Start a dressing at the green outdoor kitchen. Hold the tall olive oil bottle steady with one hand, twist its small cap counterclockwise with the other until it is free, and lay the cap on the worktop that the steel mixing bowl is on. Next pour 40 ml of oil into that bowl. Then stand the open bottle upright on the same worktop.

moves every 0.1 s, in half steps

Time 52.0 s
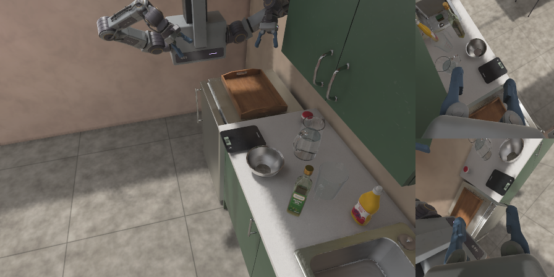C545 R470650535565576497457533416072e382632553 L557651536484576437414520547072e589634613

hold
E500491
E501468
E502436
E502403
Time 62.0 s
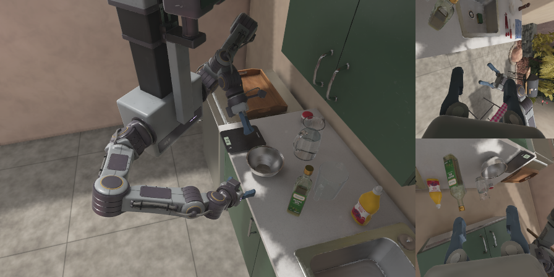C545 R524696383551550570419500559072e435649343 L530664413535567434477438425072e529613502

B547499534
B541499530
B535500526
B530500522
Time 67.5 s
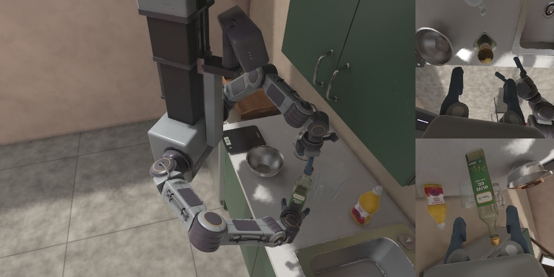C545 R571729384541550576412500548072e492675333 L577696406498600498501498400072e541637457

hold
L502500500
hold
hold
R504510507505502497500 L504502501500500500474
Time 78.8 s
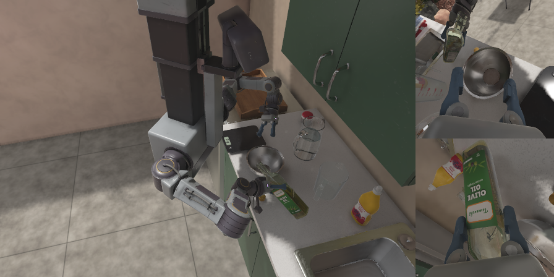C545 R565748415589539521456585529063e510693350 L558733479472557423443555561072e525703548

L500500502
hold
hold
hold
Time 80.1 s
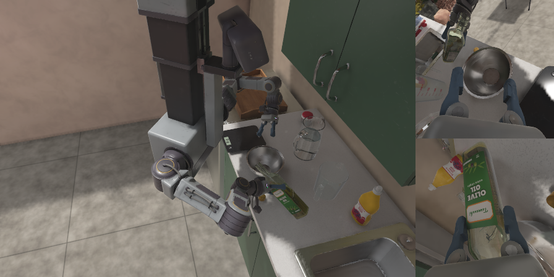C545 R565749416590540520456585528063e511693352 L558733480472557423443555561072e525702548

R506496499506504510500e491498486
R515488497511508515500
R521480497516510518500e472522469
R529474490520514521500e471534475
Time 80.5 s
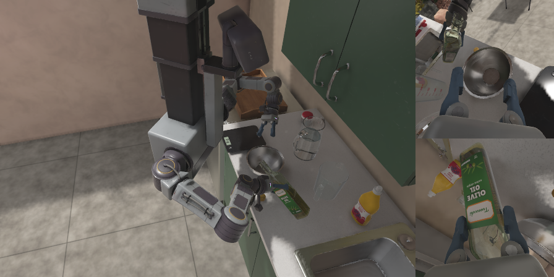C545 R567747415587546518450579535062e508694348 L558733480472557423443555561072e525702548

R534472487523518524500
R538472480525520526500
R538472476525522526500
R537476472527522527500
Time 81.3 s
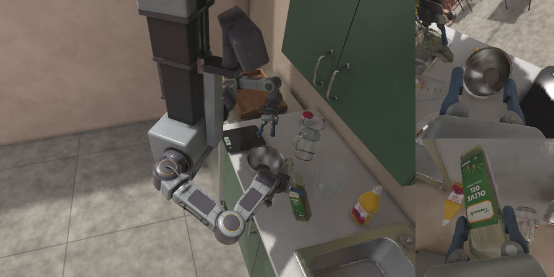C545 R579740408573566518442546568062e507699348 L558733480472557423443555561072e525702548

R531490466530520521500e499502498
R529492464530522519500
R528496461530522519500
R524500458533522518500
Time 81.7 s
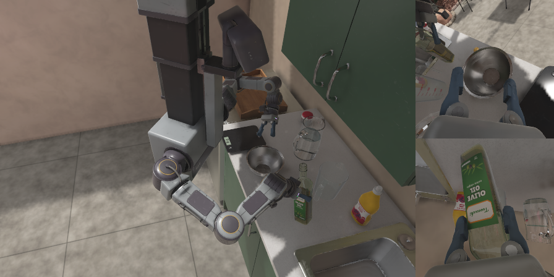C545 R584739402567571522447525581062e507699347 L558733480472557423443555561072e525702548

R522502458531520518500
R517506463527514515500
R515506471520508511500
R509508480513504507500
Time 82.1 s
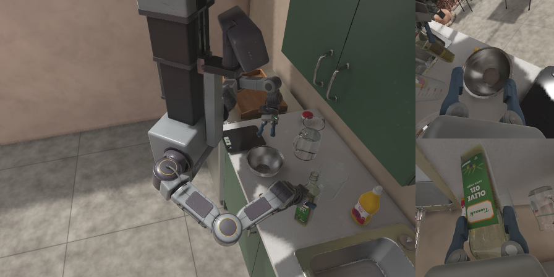C545 R587739396563572529451507587062e505699346 L558733480472557423443555561072e525702548

R507506487507502504500
R504506493
hold
hold
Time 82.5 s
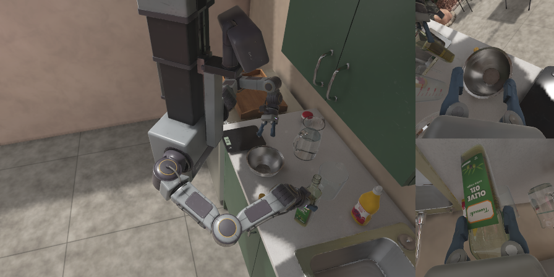C545 R587739395562572531452503588062e505699346 L558733480472557423443555561072e525702548

hold
R503506497500500502500
R506506493503500503510
hold
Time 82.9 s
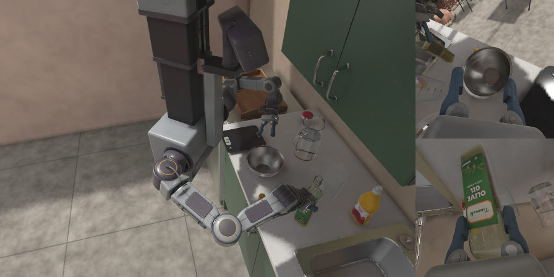C545 R588739394561572533452501588064e505699346 L558733480472557423443555561072e525702548

hold
R502500500
hold
hold
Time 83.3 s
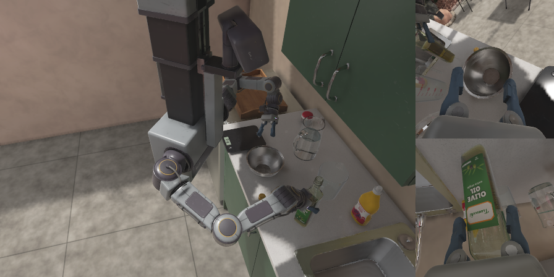C545 R588740394561572533452501588072e505699346 L558733480472557423443555561072e525702548

hold
hold
hold
hold
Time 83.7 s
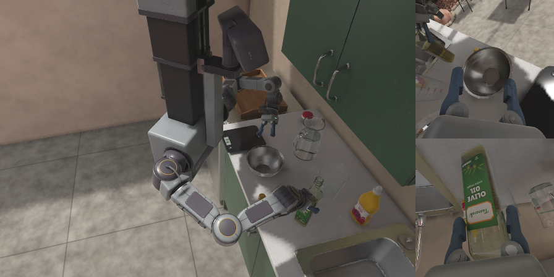C545 R588740394561572533452501588072e505699346 L558733480472557423443555561072e525702548

R502500499
hold
hold
hold
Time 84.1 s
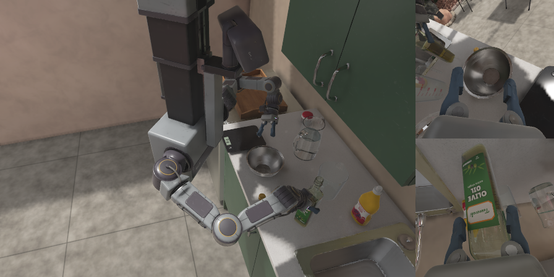C545 R589740394561572533452501588072e505699346 L558733480472557423443555561072e525702548

R500502500503500495500
R500506500510498486500
R500512498519496470500e453558474
R500516498527496455500
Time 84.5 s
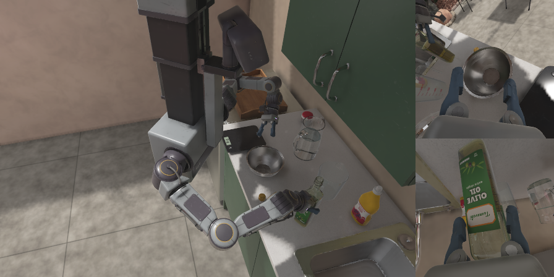C545 R589741394567564538451500587072e502703344 L558733480472557423443555561072e525702548

R501516496534496444500
R501516496537496437500
R503514497540496433500
R507514497540496433500
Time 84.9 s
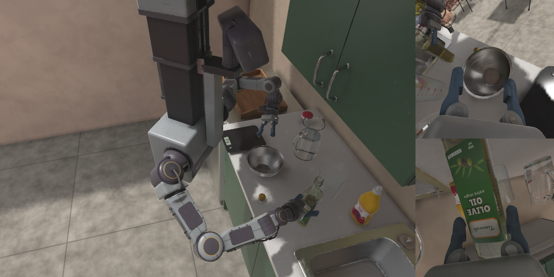C545 R590743394581530550448499585072e491717341 L558733480472557423443555561072e525702548

R512514501534498442500
R517514506526500453500
R516510510516500469500
R512510509508500483460
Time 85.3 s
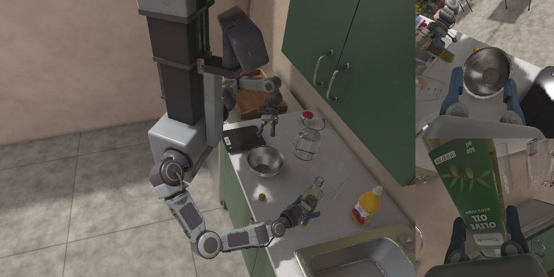C545 R592745395585502553447500585072e489726348 L558733480472557423443555561072e525702548

R507506504504500493460
R504502501500500498460
R502500500
R502500500500500500460
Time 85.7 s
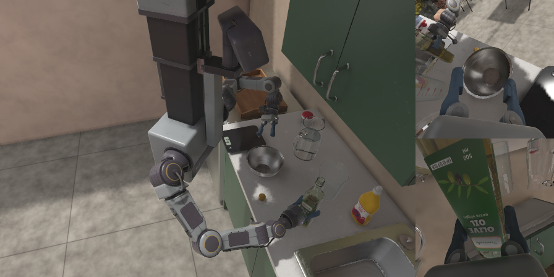C545 R593746395585500553447500585065e489727349 L558733480472557423443555561072e525702548

R502500500500500500490
R502500500500500500490
R502500500500500500490e497506503
hold
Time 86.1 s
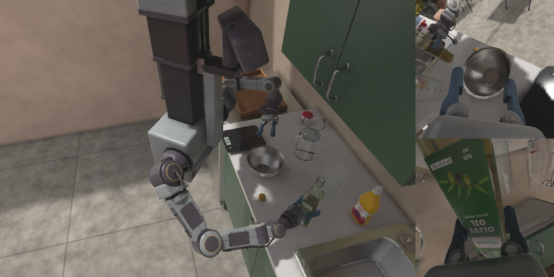C545 R593746395585500553447500585065e490727350 L558734480472557423443555561072e525702548

hold
hold
hold
hold
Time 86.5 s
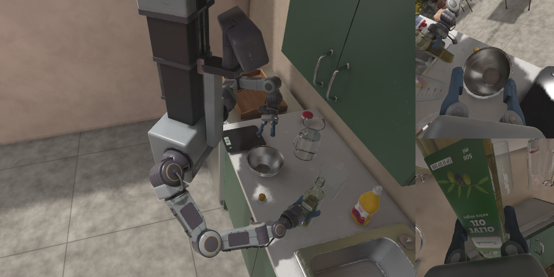C545 R593746395585500553447500585065e489728350 L558733480472557423443555561072e525703548

hold
R500492500
R500484500
R500472500
R502462500
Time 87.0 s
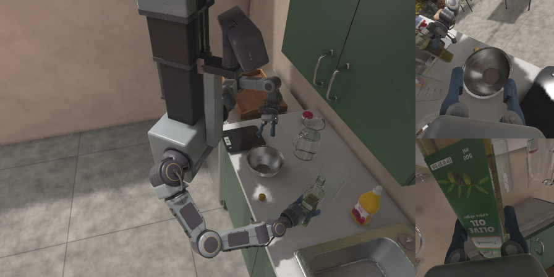C545 R592744395585501553447500585065e489727349 L558733480472557423443555561072e525703548

R502460499
R502462500
R500472500
hold
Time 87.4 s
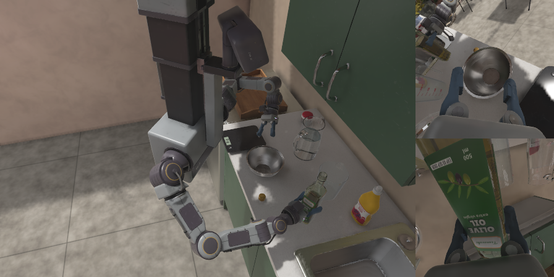C545 R593739395585501553447500585065e489725347 L558733480472557423443555561072e525703548

hold
hold
hold
R497498503494502499500
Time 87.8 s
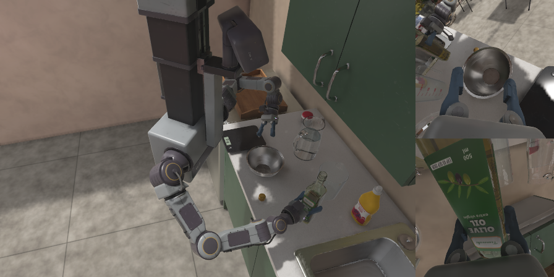C545 R593738395585500553447500585065e489725347 L558733480472557423443555561072e525703548

R490498508486504497500
R477500517473506494500
R467500525463508493500
R460500532455508491500e478498487
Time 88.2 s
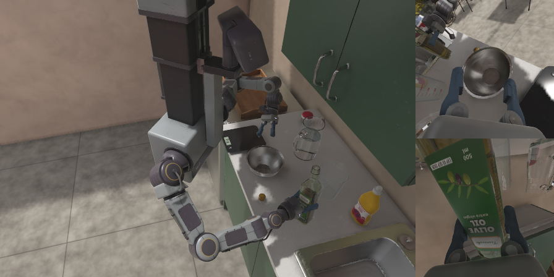C545 R589738398587506549451516586065e487724345 L558733480472557423443555561072e525702548

R455504535448508492500e480498487
R452506538447506491500e486500490
R452508538446506493500e492498492
R454508537446504495500e497498495
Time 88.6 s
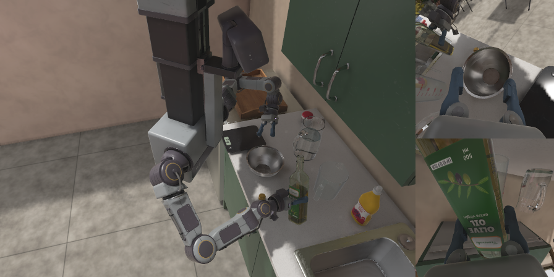C545 R581740404589517541455543578065e485724343 L558734480472557423443555561072e525702548

R454510537444502495500e505490495
R454514537443500497500e517480496
R454518537443498497500e528472496
R456520537445498499500e546456498
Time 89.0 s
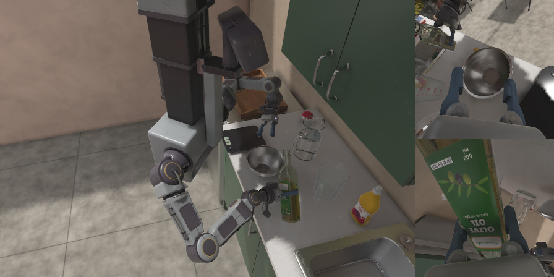C545 R573742410590528533457567561065e486722342 L558733480472557423443555561072e525702548

R457524535445498499500e571428502
R460526532444496501500e589410513
R463528526446496502500e591406524
R471524518456496502500e572426527
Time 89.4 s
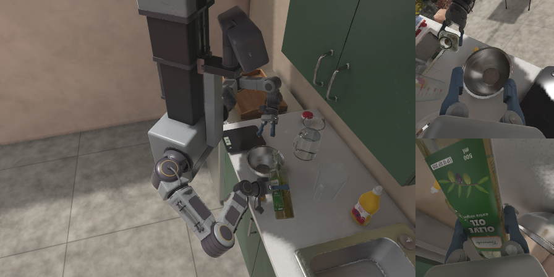C545 R566747415589538525455581537065e498710343 L558734480472557423443555561072e525702548

R481518512469496501500e551446526
R490510506482498500500e527470517
R496502501
hold
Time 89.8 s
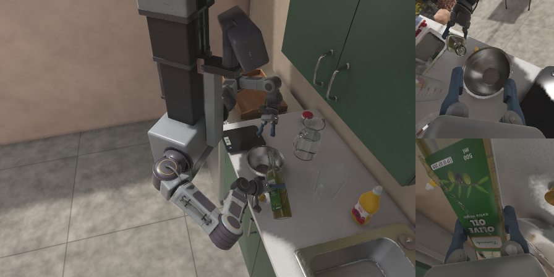C545 R564749417589540522454584528065e505704347 L558733480472557423443555561072e525702548

hold
R500498500498500500500
hold
hold
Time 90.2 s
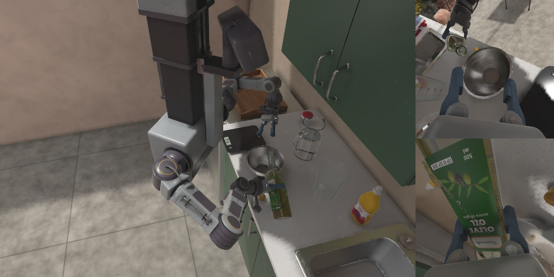C545 R564749417589541522454585528065e505703347 L558733480472557423443555561072e525702548

R504498499490498498500e511488507
R506500499482496496500e520474513
R512498501475492494500e528462519
R516496504471488493500e530454521
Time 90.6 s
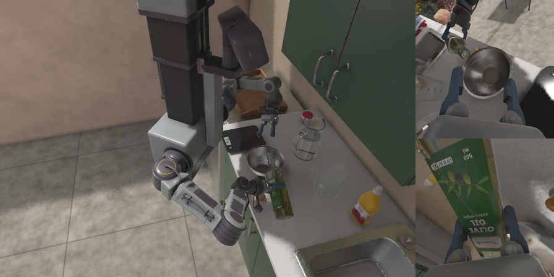C545 R565749417589541520456588518065e507700348 L558733480472557423443555561072e525702548

R517492506467486492500e529450523
R519488508467486492500e525448524
R519474507467486492500e522442520
R519466505469486493500e513440515
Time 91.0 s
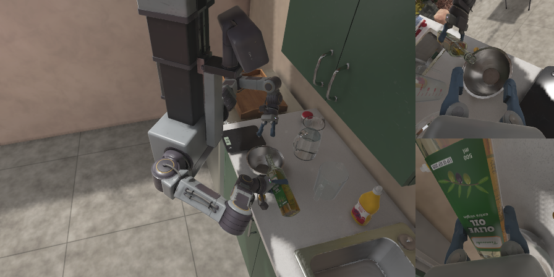C545 R568747418589541520459591498065e512692352 L558734480472557423443555561072e525702548

R514470501e508456508
R508480500488496497500
hold
hold
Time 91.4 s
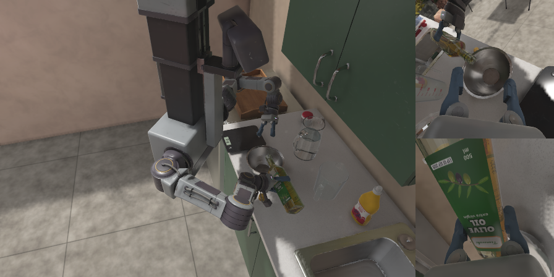C545 R570744418589541520460591491065e513687353 L558733480472557423443555561072e525702548

hold
hold
hold
hold
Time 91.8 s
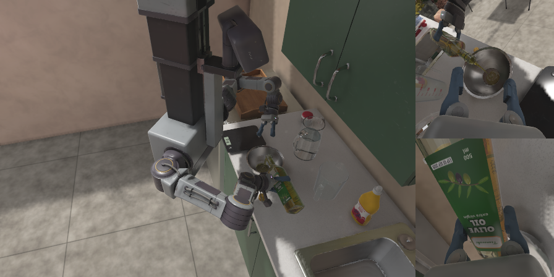C545 R570744418589541520460591490065e513687353 L558733480472557423443555561072e525702548

hold
hold
hold
R498500500502500500500
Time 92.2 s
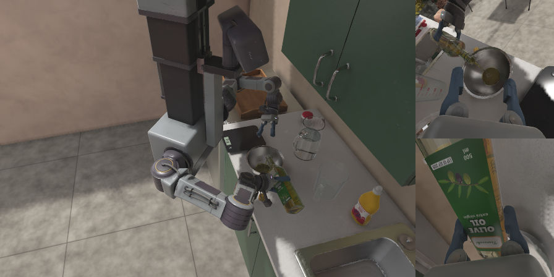C545 R570744418589541520460591490065e513687353 L558733480472557423443555561072e525702548

R492514498512504503500e504496507
R484528496523510506500e510496517
R481528495530514505500e513492522 Le500498500
R483518494528514504500e512488519 Le502496500
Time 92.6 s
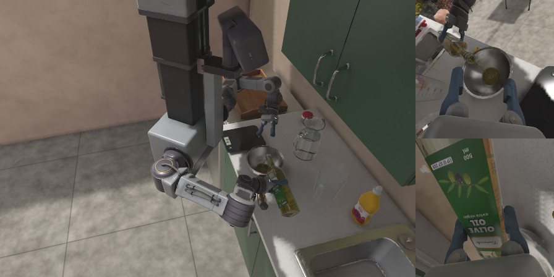C545 R567748418589541520458590504065e514687355 L558733480472557423443555561072e525702548

R489508493519510505500e507484514
R493502494e504482511
R497498497504502501500
hold
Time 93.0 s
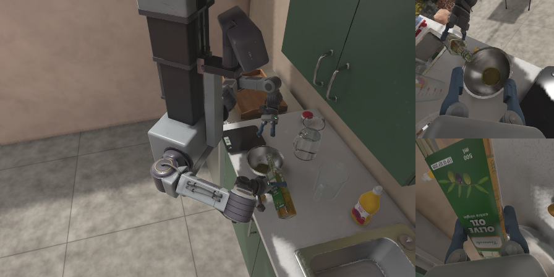C545 R566749417589541520456589512065e515684357 L558733480472557423443555561072e525702549

hold
hold
hold
hold
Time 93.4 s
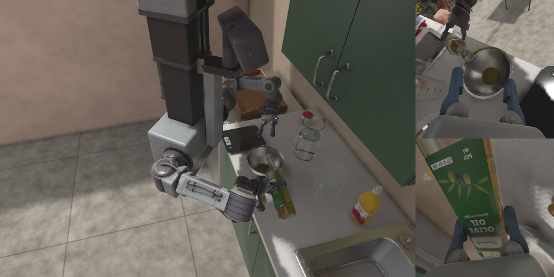C545 R566749417589541520456589512065e515684358 L558733480472557423443555561072e525702549

hold
hold
hold
hold
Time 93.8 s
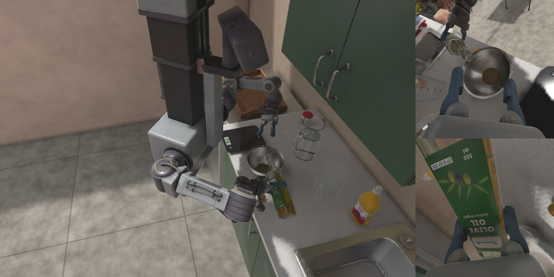C545 R566749417589541520456589512065e515684358 L558733480472557423443555561072e525702549

R500498500
hold
hold
hold
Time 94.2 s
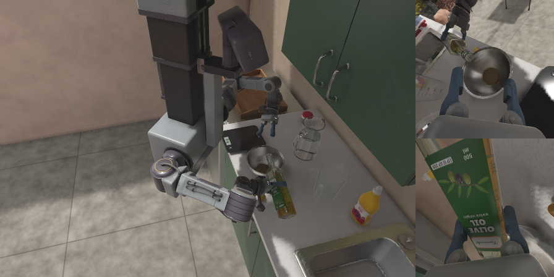C545 R566749417589541520456589512065e515684358 L558733480472557423443555561072e525702549

hold
hold
hold
hold
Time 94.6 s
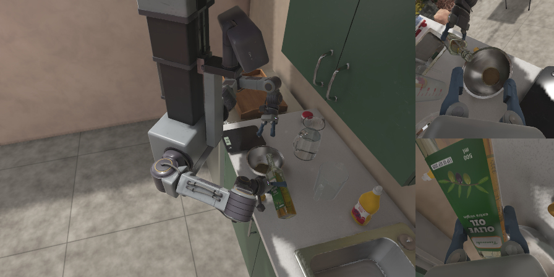C545 R566749417589541520456589512065e515684358 L558733480472557423443555561072e525702549

hold
hold
hold
hold
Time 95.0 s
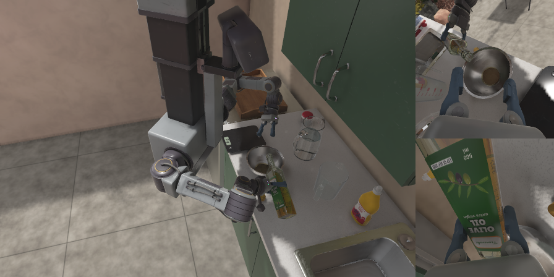C545 R566749417589541520456589512065e515684358 L558733480472557423443555561072e525702549

hold
hold
hold
hold
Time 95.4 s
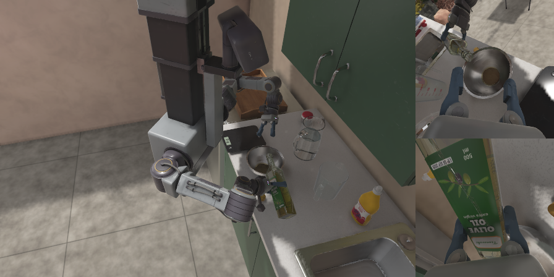C545 R566749417589541520456589512065e515684358 L558733480472557423443555561072e525702549

hold
R502498500496498499500
R504496501494498499500e504486509
R505496503490496498500e507482514
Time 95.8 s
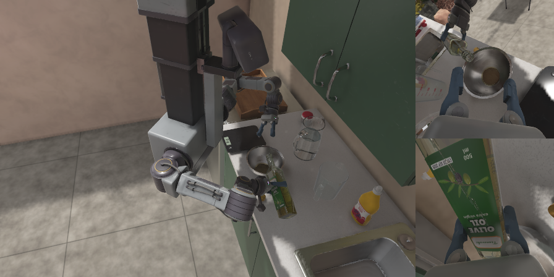C545 R567749417589541520456589510065e515684358 L558734480472557423443555561072e525702549

R507494504488494497500
R509492504484494496500
R509490504484494496500
R510484502482492496500
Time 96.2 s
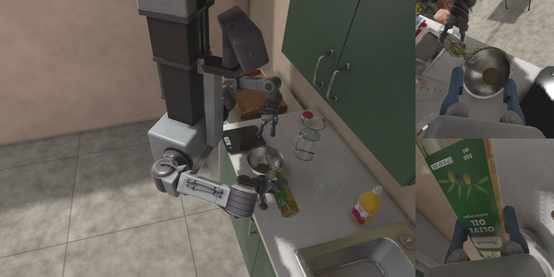C545 R568748418589541520458591501065e516681360 L558733480472557423443555561072e525702549

R510480502485492494500
R510480500487494495500
R508482502490496498500
hold
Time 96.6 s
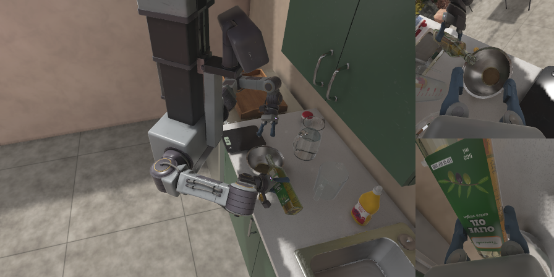C545 R569745418589541520460591493065e516679360 L558733480472557423443555561072e525702549

R502492500496498499500
hold
R500498500500500498500
R494510499508504500500
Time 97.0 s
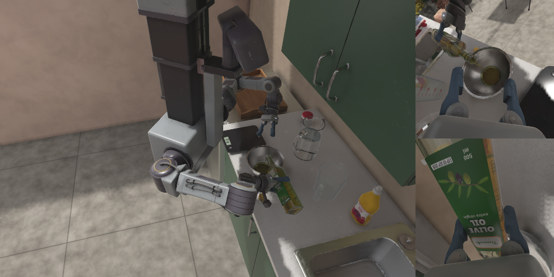C545 R569745418589541520460591493065e516679360 L558733480472557423443555561072e525702549

R488520497516508504500
R485522494523510506500
R485516494523510506500
R489508493518508504500
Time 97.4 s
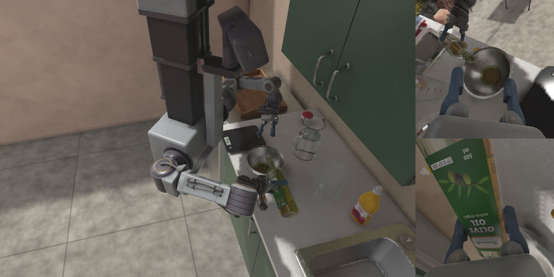C545 R567748417589541521457590506065e516681360 L558733480472557423443555561072e525702549

R493502496510506502500
hold
hold
hold
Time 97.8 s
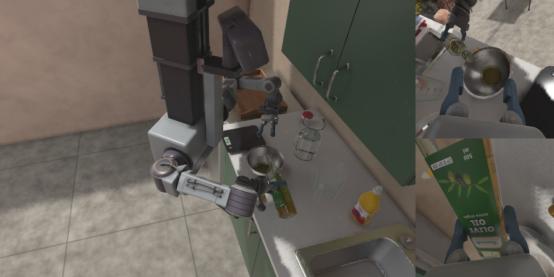C545 R567749417589541520456589510065e516681360 L558733480472557423443555561072e525702549

hold
hold
hold
hold
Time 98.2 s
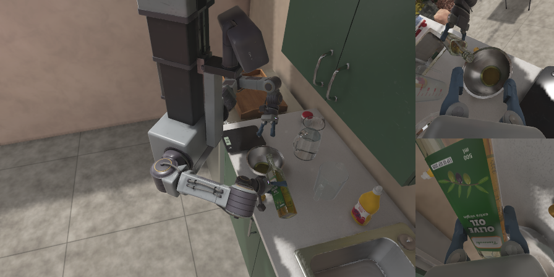C545 R567749417589541520456589510065e516682360 L558733480472557423443555561072e525702549

hold
hold
hold
hold
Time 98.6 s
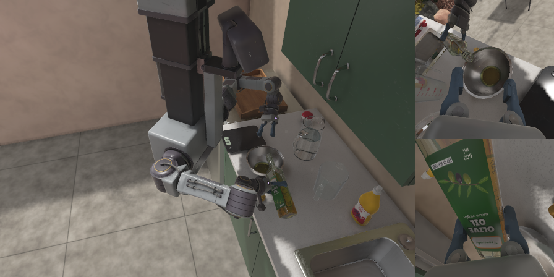C545 R567749417589541520456589510065e516682360 L558733480472557423443555561072e525702549

hold
hold
hold
hold
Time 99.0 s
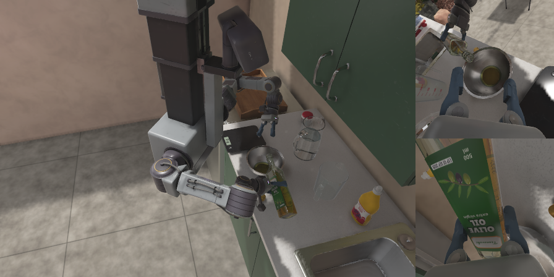C545 R567749417589541520456590510065e516681360 L558733480472557423443555561072e525702549

hold
hold
hold
hold
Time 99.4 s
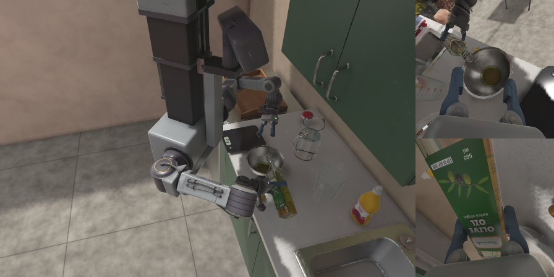C545 R567749417589541520456589510065e516681360 L558733480472557423443555561072e525702549

hold
hold
hold
hold
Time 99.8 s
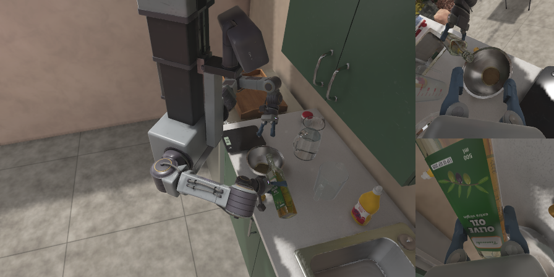C545 R567749417589541520456589510065e516681360 L558733480472557423443555561072e525702549

R503492495509500498500
R508484492519502498500
R515474487537504499500
R520468484552506498500e488504474
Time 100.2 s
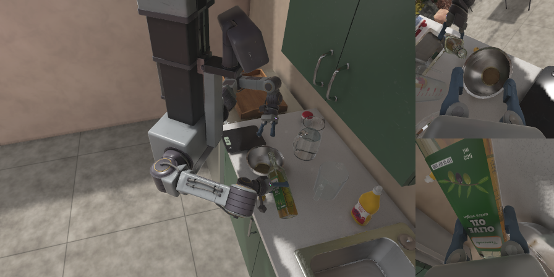C545 R568746416589538524457587522065e516680359 L558733480472557423443555561072e525702549

R523466481566504499500
R525466479574504501500
R527470480578502502500
R527474480577500504500
